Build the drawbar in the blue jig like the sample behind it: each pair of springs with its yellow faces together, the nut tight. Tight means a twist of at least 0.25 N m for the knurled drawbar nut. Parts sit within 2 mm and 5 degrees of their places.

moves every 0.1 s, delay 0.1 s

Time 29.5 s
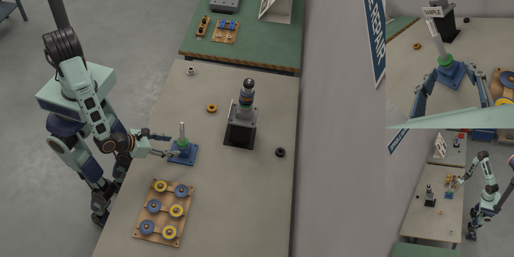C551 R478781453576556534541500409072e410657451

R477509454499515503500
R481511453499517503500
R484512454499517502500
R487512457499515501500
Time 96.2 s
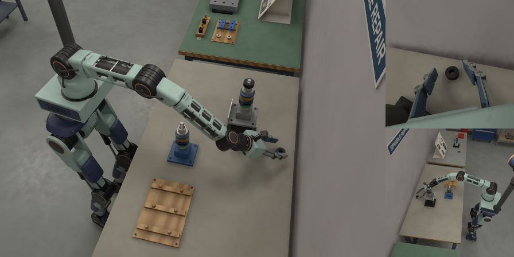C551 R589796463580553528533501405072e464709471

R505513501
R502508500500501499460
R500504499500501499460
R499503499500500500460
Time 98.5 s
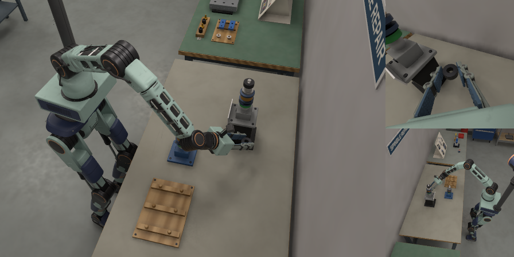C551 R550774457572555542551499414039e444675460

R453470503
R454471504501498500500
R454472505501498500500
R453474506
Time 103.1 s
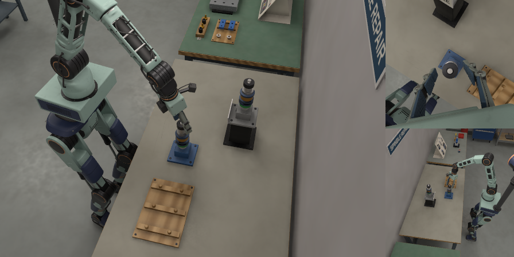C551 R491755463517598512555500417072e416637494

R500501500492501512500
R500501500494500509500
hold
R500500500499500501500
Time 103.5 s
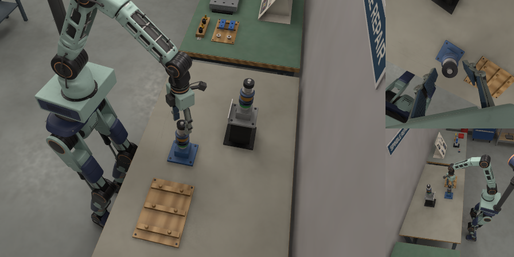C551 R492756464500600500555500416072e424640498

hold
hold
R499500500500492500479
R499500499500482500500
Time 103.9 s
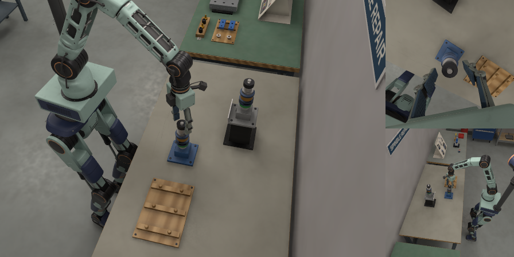C551 R491756463500600500556500417072e424640499

R499500499500467500500
R500500500500453500500
R500500500499446500500
R500500500499446500500
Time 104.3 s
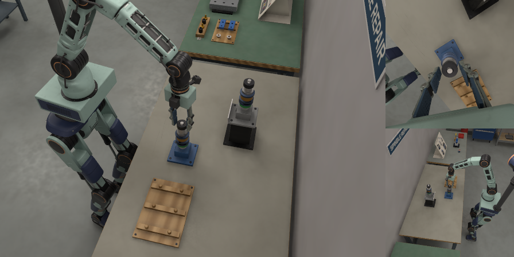C551 R491756463500600500592500461051e423640496

R500500500500446501500
R500500500500446501500
R500500500500446500500
R499500500500446500500
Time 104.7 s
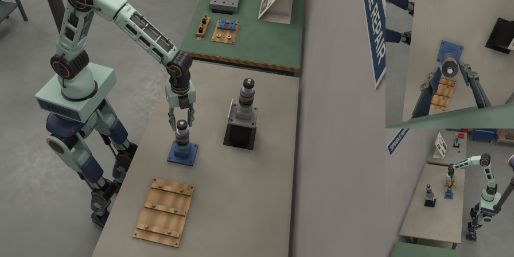C551 R491756463500600500591500542051e421640493

R500500500500445500500
R500500500500445501500
R500500499499446501500
R500500499499447500500
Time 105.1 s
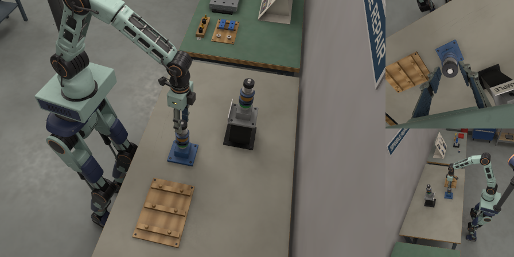C551 R491756463500600500529500596051e420640489

R500500500500446500500
R500500500500446501500
R500501500500445501500
R500501500500446500500
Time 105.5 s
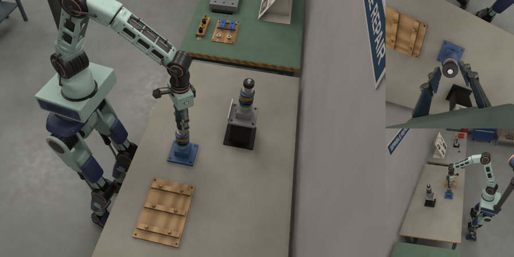C551 R491756463500600500450500586051e418640486

R500500500500445500500
R499499500500446500500e494503486
R500500500500446500500
R500501499500445501500
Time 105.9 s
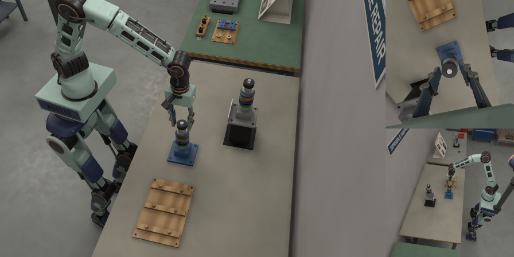C551 R491755463500600500402500521051e416641481

R500501500499444501500
R500500500500446500500
R500500500500446500500
R500500499500448500500
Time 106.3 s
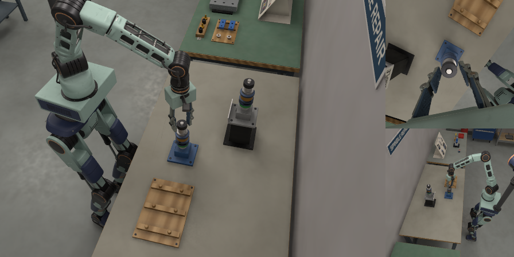C551 R491756463500600500419500441051e415643475

R500500500500453501500
R500500500500464501460
R500500500500491500460
R500500500500517499460
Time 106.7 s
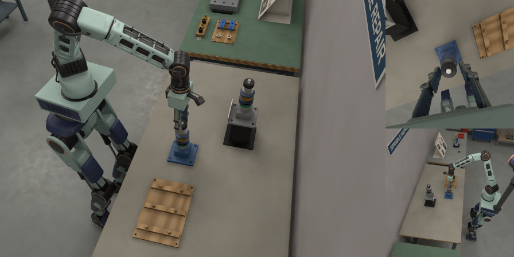C551 R491756463500600500467500406048e413645470

R500500500500537499460
R500500498500550500490
R500500498500555500490
R499500498500557499490
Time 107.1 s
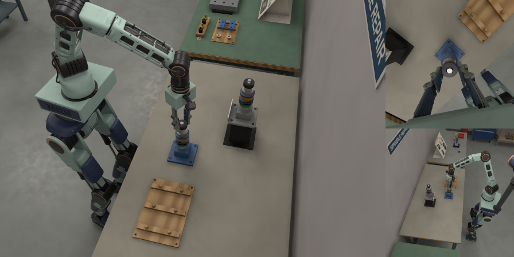C551 R491756464500600500421500439039e414644474

R499500498500557499500
R499499498500556500500
R499499498500556500500
R499499498499557500500
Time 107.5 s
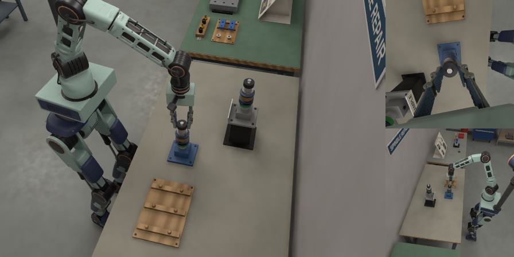C551 R491756464500600501402500519039e416642479

R499499498499556500500
R498499498500556500500
R498499498500556499500
R498499498499556500500
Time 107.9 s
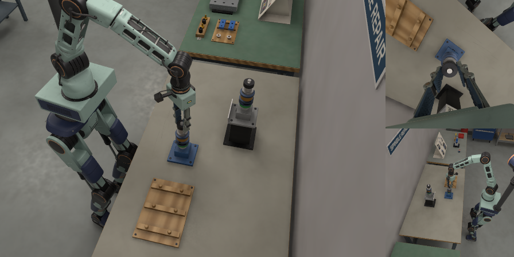C551 R491756464500600501448499586039e418641484

R498499499500555500500
R498499499500555500500
R498499499500556500500
R498499499500557500500
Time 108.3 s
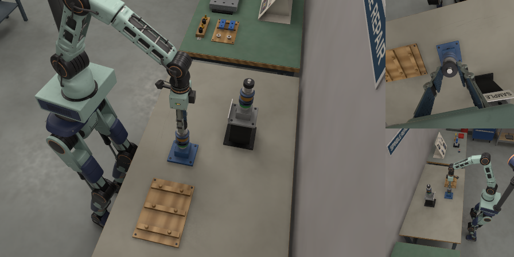C551 R491756463501600500528500596039e420640489

R498498499500557500500
R498498500501556500500
R498498500501555500500
R499498500501556500500
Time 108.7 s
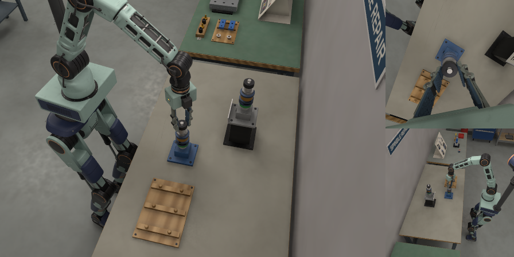C551 R491756463500600500590500543039e421640493

R499498500500555499500
R499498500500556499500
R499498500500555499500
R499498500500555499500
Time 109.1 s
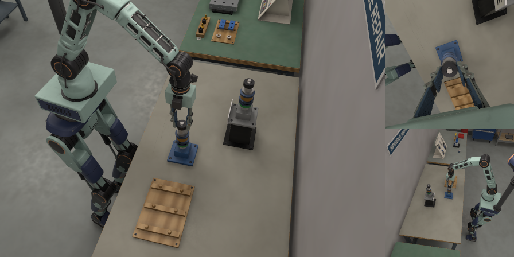C551 R491756463500600500592500461039e423640496

R500498500500555499500
R500498500500554499500
R500498500500549500500e501500505
R500498500500543500500
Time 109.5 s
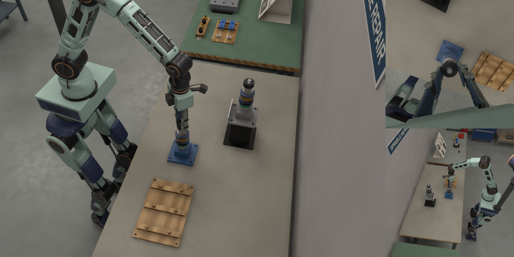C551 R491756463500600500535500406039e425640500

R500498500500526500500
hold
hold
hold
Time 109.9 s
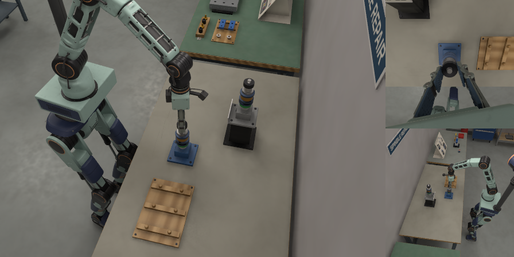C551 R491756463500600500504500400039e426641501

R500499500500493500512
R500499500500482500500
R500499500500466500500
R499501500500453500500
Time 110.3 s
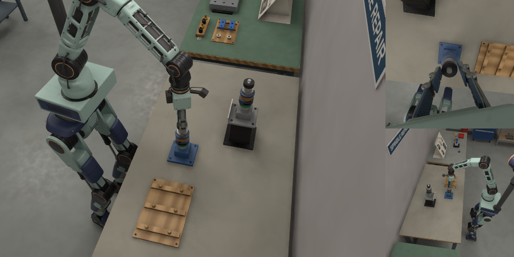C551 R491756463500600500523500403050e425640501

R499501500500447500500
R499500500500446500500
R500500500500446500500
R500500500499446500500
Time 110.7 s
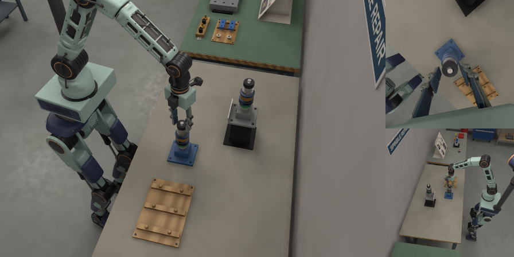C551 R491756463500600500586500450051e423640497

R500500500499446500500
R500500500500445500500
R500500500500446501500
R500500500500446501500
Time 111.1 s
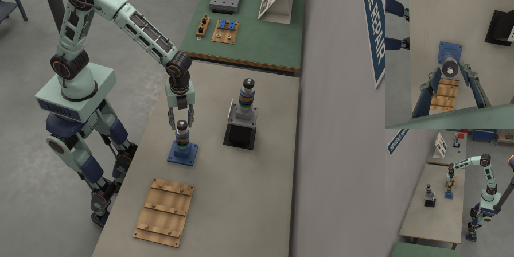C551 R491756463500600500595500530051e422640494

R500500500500446500500
R500500499500445500500
R500500499499444500500
R500500500500445500500
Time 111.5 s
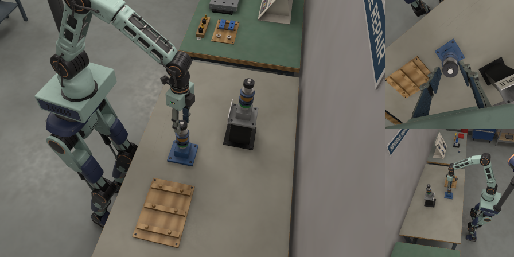C551 R491756463500600500542500591051e420640491

R499500500500446501500e496501488
R500500500499445501500
R500501500500446500500
R500501501500446500500
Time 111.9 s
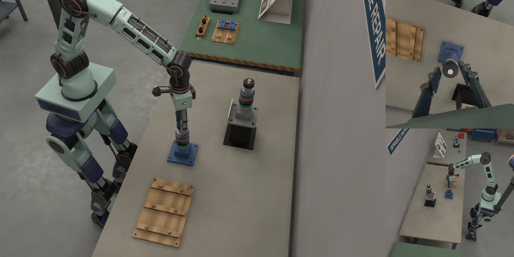C551 R491756463500600500461500592051e419640486

R500500500500446501500
R500500500500446501500
R500500499500446500500
R500500499500446500500
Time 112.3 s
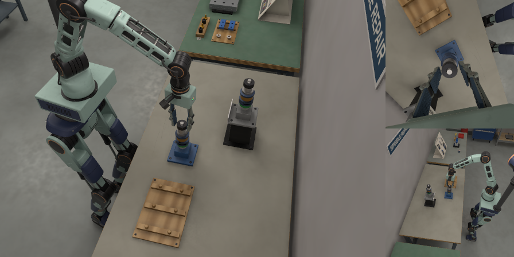C551 R491756463500600500406500533051e417641482

R500500500500445500500
R500500500500445500500e494504485
R499500500499445500500
R499501500499447501500
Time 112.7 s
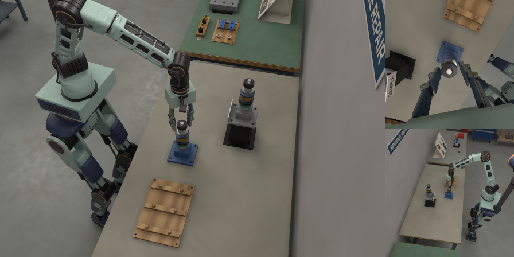C551 R491756463500600500413500451051e415643476

R500500501500448501500
R501500500501454500460
R500500499500482500460
R500500500500514500460
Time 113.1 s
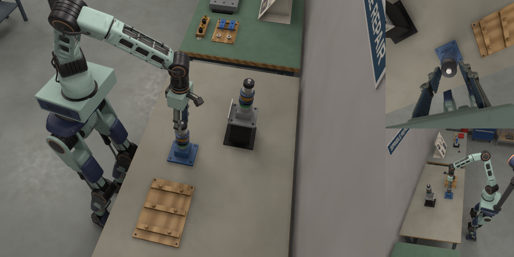C551 R491756463500600500464500407048e413645470

R500500500500537500460
R500500498500551500490
R500500498500555500490
R499500498500555499490
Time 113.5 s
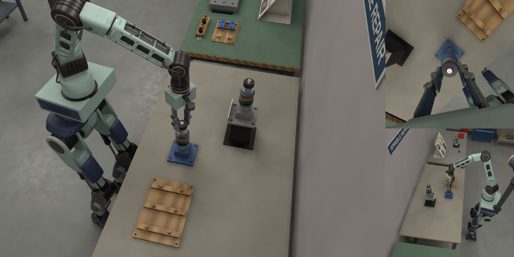C551 R491756464500600500419500441039e414643474

R499500498499556499500
R499499498499557500500
R499499497500556500500
R498499497500556499500
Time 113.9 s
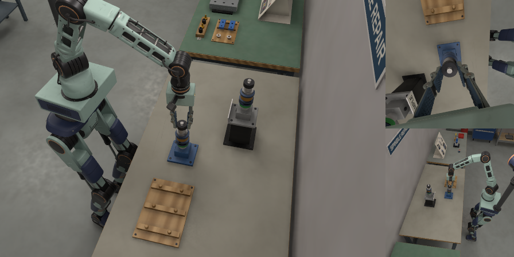C551 R491756464500600500402500521039e417642480

R498499498500556500500
R498499498499555500500
R498499498499556500500
R497499498500557500500
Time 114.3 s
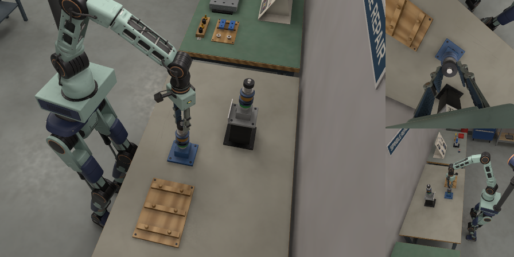C551 R492756464500600500449500586039e418641484

R497499499500556500500
R497499499500556500500
R497499499500556500500
R497499500500555500500
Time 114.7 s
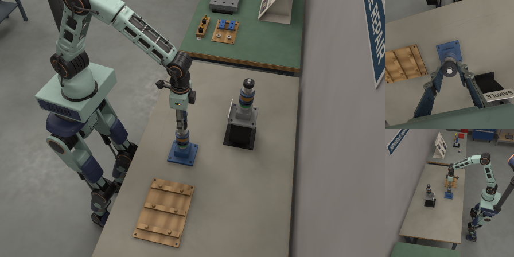C551 R492756463501600500531500595039e420640489

R497499500501555500500
R498499500501556500500
R498498500501556500500
R498498501501556500500
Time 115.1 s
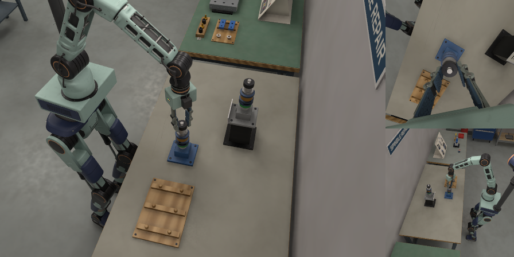C551 R491756463500600499591500542039e422640493

R498498501501556499500
R499498501501556499500
R499498501501557499500
R499498501500556500500
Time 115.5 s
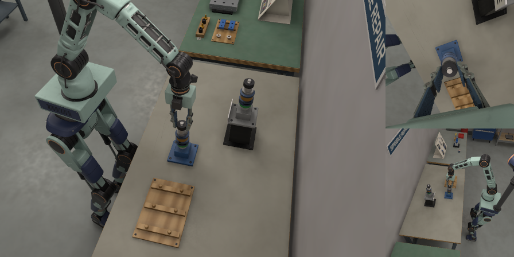C551 R491756463500600500592500460039e423640496

R500498501500555500500e501500506
R500498501500554500500
R500498501500550499500
R500498501500542499500
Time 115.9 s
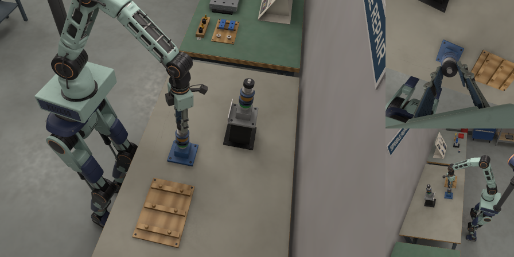C551 R491756463500600500533500406039e425640500

R500498500500526500500
hold
R500498500500501500500
hold
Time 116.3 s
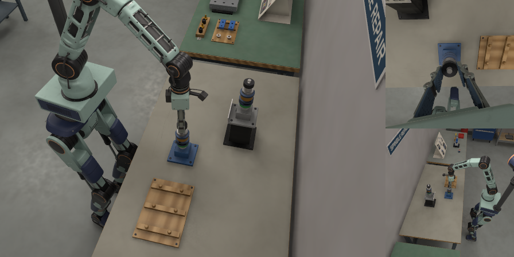C551 R491756463500600500502500400039e426641502

hold
hold
R500497500
R500496500
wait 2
R500497500500492500512
R500497500500482500500
R499499500500467500500
R500502500500453500500
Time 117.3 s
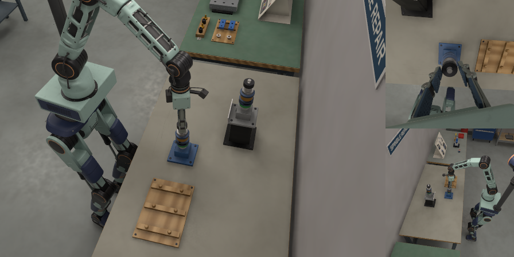C551 R491755463500600500515500401051e425640501

R499502500500446500500
R499500500500445500500
R500500500500446500500
R500500500499445500500
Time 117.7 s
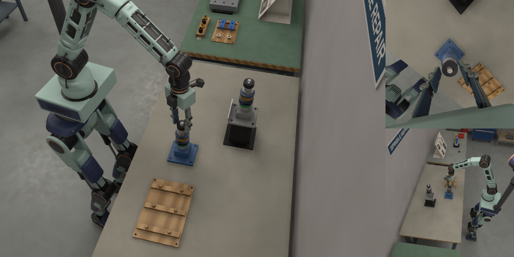C551 R491756463500600500579500439051e423640498

R500500500499446500500
R500500500500446501500
R500500499500446501500
R500500499500446500500
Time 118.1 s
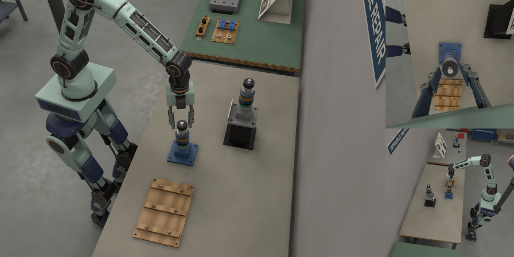C551 R491756463500600500598500519051e422640494

R499500500500445500500
R500500500500445500500
R500500500499446500500
R500500500499446501500
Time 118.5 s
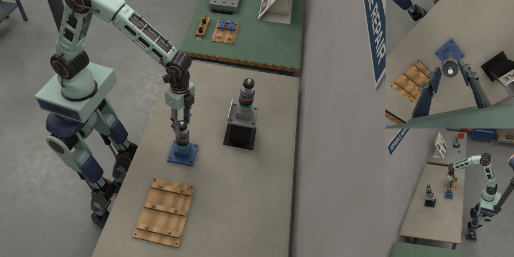C551 R491756463500600500552500585051e420640491

R500500500500446501500e496501488
R500500500500446500500
R500500499500446500500
R500500500500446501500
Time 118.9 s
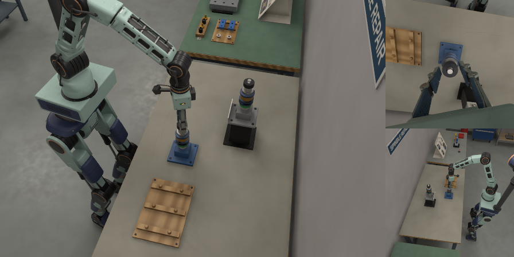C551 R491756463500600500472500596051e418640486

R500501500500445501500
R500500500500445500500
R500500500500446500500
R500500500499445500500
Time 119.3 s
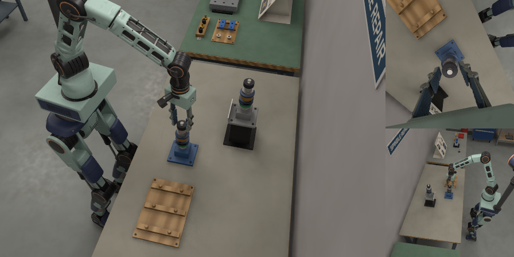C551 R491756463500600500410500544051e417641482

R500501500500447500500
R500500500500446501500e495505485
R500500499500445501500
R500500500500447500500
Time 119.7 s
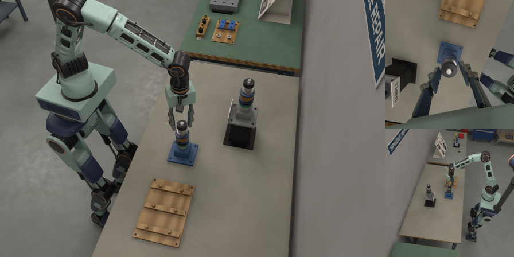C551 R491756463500600500407500462051e415643476

R500500500500446500500
R499500500500452500460
R500500500500481500460
R500500500500514500460
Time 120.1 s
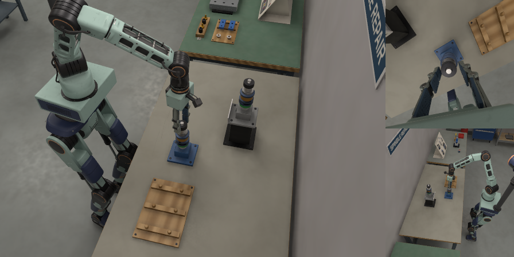C551 R491756463500600500461500408049e413645470

R500500499500537500460
R499500498500550500500
R499500498500556500500
R499500498500556500500
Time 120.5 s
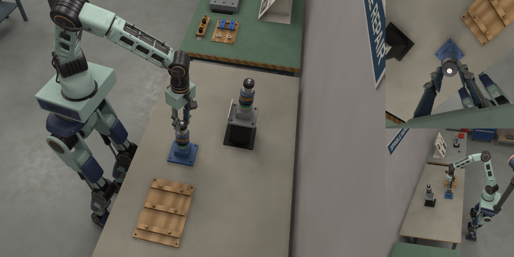C551 R491756464500600500426500433039e414643474

R499500498500556500500
R499500498500556500500
R499500498499557499500
R498500498499557500500
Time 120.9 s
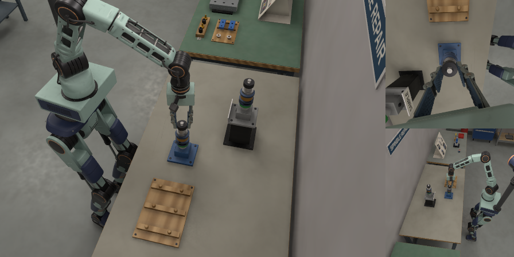C551 R491756464500600501400500509039e416642480

R498500498500556499500
R498499498500556499500
R498499498500556500500
R498499498500556500500
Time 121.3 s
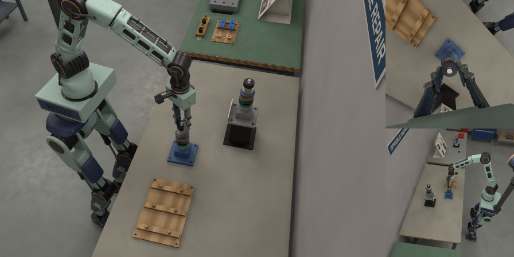C551 R491756464501600501440500580039e418641485

R498499499500556500500
R498499499500556501500
R498499499500555501500
R498499499500555500500
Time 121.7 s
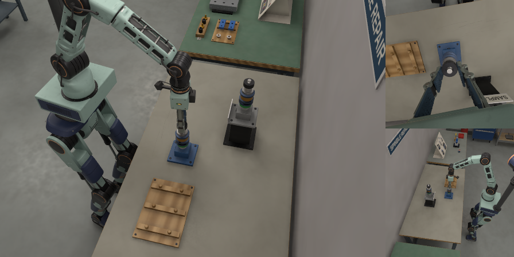C551 R492756463500600500520500598039e420640489

R498499500500557500500
R498499500501556500500
R498499500501556499500
R498499500501556499500
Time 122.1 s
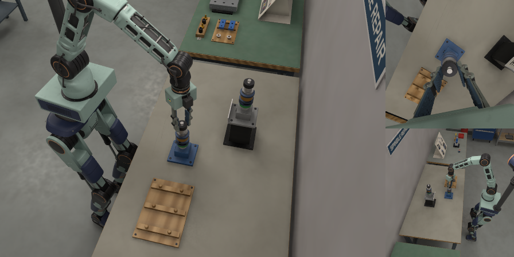C551 R491756463500600500586500551039e422640493

R498499501500556499500
R499499501500556499500
R499499501501556499500
R499499501501556499500
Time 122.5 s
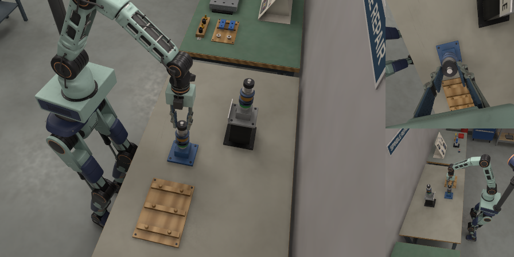C551 R491756463500600500596500471039e423640497

R499499501500556499500
R500498501500554500500
R500498501500551500500e502500505
R500498500500544500500
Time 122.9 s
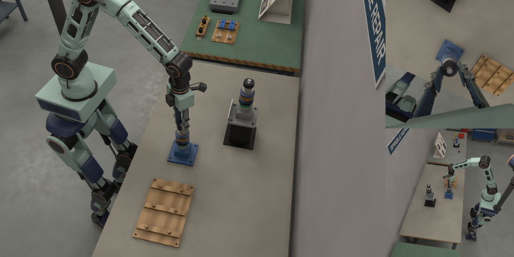C551 R491756463500600500543500410039e425640500

R500498500500526500500
hold
hold
hold
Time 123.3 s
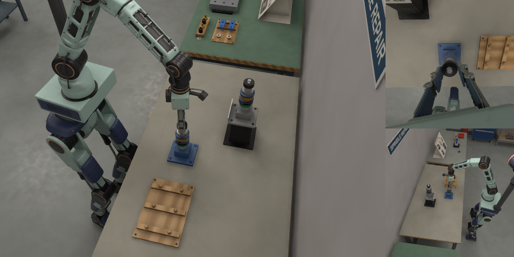C551 R491756463500600500502500400039e426640502

R500499500500493500512
R500500500500482500500
R500500500500466500500
R500501500500452500500
